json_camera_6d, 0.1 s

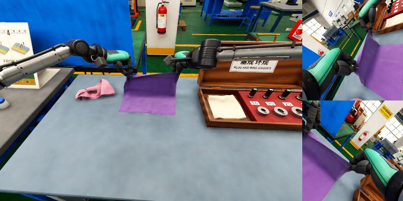R 109 -116 570, -5 48 87, -18 -86 47, 0, tips 15 43 125, 24 51 126, 5 49 126, -10 43 56, -22 42 51. L -96 -117 582, 24 55 80, -72 65 -23, 0, tips 14 -40 125, 25 -47 125, 2 -47 125, -10 -43 56, -22 -42 51. Base. Head 4 36. Camera 443, -1 -72 -70
{"right": {"position": [0.109, -0.116, 0.570], "rotation": [-0.982, 0.139, -0.129, -0.184, -0.865, 0.467], "gripper": 0.000, "thumb": [0.015, 0.043, 0.125], "index": [0.024, 0.051, 0.126], "middle": [0.005, 0.049, 0.126], "ring": [-0.010, 0.043, 0.056], "little": [-0.022, 0.042, 0.051]}, "left": {"position": [-0.096, -0.117, 0.582], "rotation": [0.647, 0.526, -0.552, -0.724, 0.652, -0.226], "gripper": 0.000, "thumb": [0.014, -0.040, 0.125], "index": [0.025, -0.047, 0.125], "middle": [0.002, -0.047, 0.125], "ring": [-0.010, -0.043, 0.056], "little": [-0.022, -0.042, 0.051]}, "base": [0.000, 0.000, 0.000], "head": [0.071, 0.627]}

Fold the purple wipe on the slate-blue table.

{"right": {"position": [0.106, -0.095, 0.567], "rotation": [-0.982, 0.139, -0.130, -0.182, -0.885, 0.428], "gripper": 0.000, "thumb": [0.017, 0.065, 0.117], "index": [0.021, 0.040, 0.122], "middle": [0.005, 0.039, 0.120], "ring": [-0.010, 0.043, 0.056], "little": [-0.022, 0.042, 0.051]}, "left": {"position": [-0.100, -0.101, 0.586], "rotation": [0.673, 0.516, -0.529, -0.693, 0.691, -0.208], "gripper": 0.000, "thumb": [0.017, -0.061, 0.117], "index": [0.020, -0.039, 0.121], "middle": [0.005, -0.038, 0.120], "ring": [-0.010, -0.043, 0.056], "little": [-0.021, -0.041, 0.051]}, "base": [0.000, 0.000, 0.000], "head": [0.070, 0.627]}
